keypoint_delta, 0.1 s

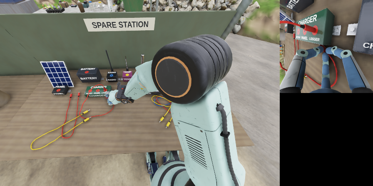R -220 569 361, -65 68 34, 60 73 -32, 7, tips 0 -18 147, 8 2 144, -9 2 144. Base. Head -3 54. Camera 581, 0 81 58, 100 0 0

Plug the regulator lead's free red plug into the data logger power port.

R500500500505505498496494502t500500500i490499496m510499496 B500500500 E500499
